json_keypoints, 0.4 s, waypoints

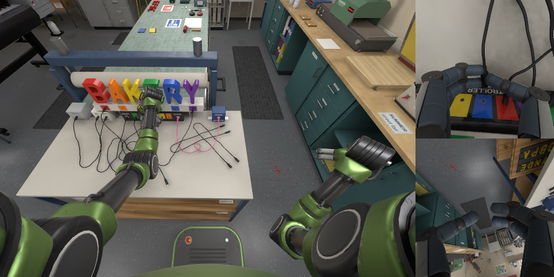R 423 -486 162, 49 11 -86, 11 98 19, 18, tips 0 -18 130, 12 17 130, -12 17 130. L 701 315 34, 1 -5 -100, 9 100 -5, 2, tips 0 9 125, 12 -10 130, -12 -10 130. Base. Head 0 55. Camera 106 -1 747, 57 0 -82, 0 -100 0
{"right": {"points": [364.0, -499.8, 265.6, 421.0, -504.5, 158.4, 425.1, -467.7, 165.6], "thumb": [0.0, -17.9, 129.6], "index": [11.5, 16.9, 130.2], "middle": [-11.5, 16.9, 130.0]}, "left": {"points": [699.3, 320.6, 153.4, 701.9, 325.4, 33.0, 700.1, 303.7, 34.1], "thumb": [0.0, 9.0, 124.8], "index": [11.5, -9.9, 130.0], "middle": [-11.5, -10.0, 130.5]}, "base": [0.0, 0.0, 0.000], "head": [-0.001, 0.960]}

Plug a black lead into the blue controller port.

{"right": {"points": [364.2, -499.8, 265.5, 421.2, -504.7, 158.3, 425.2, -467.6, 165.5], "thumb": [0.0, -17.3, 129.4], "index": [11.5, 17.6, 130.3], "middle": [-11.5, 17.6, 130.2]}, "left": {"points": [726.0, 320.2, 152.6, 731.1, 323.3, 32.3, 729.1, 303.5, 33.4], "thumb": [0.0, -7.0, 113.7], "index": [11.5, 5.4, 119.9], "middle": [-11.5, 7.2, 119.7]}, "base": [0.1, 0.8, 0.000]}
